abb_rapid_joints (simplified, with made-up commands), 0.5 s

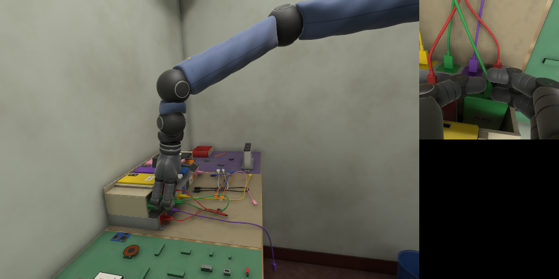R joints 92 6 -118 72 -59 2 46, 910 72 861, 17 3 -99, -37 93 -4, 2, tips 0 -15 158, 15 6 159, -15 13 160. Torso joints 787. Base. Camera 495 499 1200, 49 -84 -23, -87 -49 -5
MoveAbsJ [92.0,6.2,-117.9,72.0,-58.8,1.5,46.0], v10, fine, tool0;
g_MoveTo 1.9;
Set_thumb [0.0,-15.3,157.6];
Set_index [15.2,5.5,159.3];
Set_middle [-15.2,12.6,159.6];
Set_torso [786.9];
Set_base [0.0,0.0,0.0];

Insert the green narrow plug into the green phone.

MoveAbsJ [91.8,5.6,-118.0,70.3,-58.8,2.2,45.2], v20, fine, tool0;
g_MoveTo 0.0;
Set_thumb [0.0,2.7,146.6];
Set_index [15.2,-9.5,150.3];
Set_middle [-15.2,-3.4,150.6];
